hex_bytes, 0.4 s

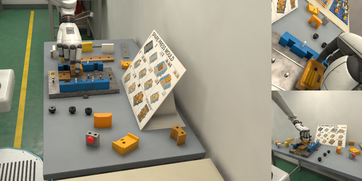R -239 646 1263, 1 100 -3, 25 -3 -97, 50, tips 22 17 177, 21 114 178, 9 63 89, -15 61 79, -31 60 72. Base. Camera 750, 3 52 85, 100 -6 0

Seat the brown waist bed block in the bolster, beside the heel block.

8017FB85E800800800BE6800800800800800800800800800800800800800800800800800800
